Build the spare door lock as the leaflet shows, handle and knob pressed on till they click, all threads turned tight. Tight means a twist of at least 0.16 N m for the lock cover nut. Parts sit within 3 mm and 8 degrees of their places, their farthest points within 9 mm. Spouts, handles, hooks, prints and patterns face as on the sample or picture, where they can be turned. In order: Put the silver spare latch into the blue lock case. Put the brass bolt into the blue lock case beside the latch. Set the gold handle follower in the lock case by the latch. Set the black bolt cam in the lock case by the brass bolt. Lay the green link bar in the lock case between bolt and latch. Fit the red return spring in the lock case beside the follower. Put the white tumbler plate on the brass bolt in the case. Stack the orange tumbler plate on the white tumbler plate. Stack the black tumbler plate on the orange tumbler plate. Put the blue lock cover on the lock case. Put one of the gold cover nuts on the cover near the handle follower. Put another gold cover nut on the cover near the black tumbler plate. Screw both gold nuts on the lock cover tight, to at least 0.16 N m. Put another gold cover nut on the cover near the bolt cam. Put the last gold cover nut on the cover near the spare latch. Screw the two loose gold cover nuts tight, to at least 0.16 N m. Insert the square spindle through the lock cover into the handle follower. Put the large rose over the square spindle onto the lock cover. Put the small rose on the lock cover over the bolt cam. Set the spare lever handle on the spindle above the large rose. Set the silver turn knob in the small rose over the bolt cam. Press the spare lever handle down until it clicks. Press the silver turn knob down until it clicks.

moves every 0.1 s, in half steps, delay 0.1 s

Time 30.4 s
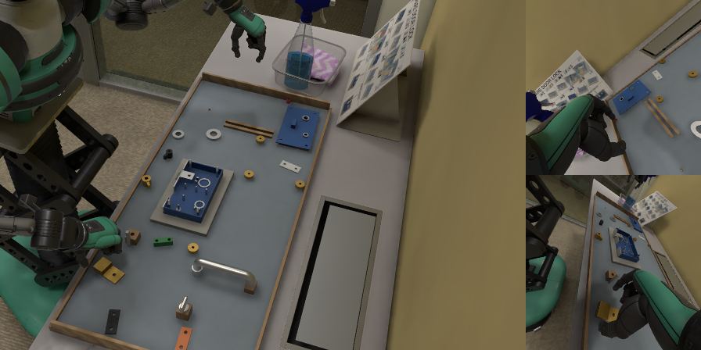C546 R430753433496600503565501576043t515507624i515586625m507544574r490540566l478539560e350662392 L508720580500600500404500527028t515483624i515424625m506457574r491460566l479461559e421717619

R494510500496484495500
R496510499499490498500
R497510499
hold
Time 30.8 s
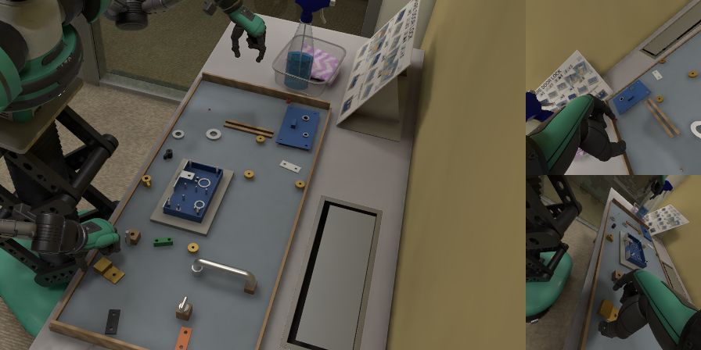C546 R429755433499600500555500584043t515507624i515586625m507544574r490540566l478539560e351663392 L508720580500600500404500527028t515483624i515424625m506457574r491460566l479461559e421717619

R500502500
hold
hold
R500508500498498501500t500503500i500496500
R500518500t500505500i500495500
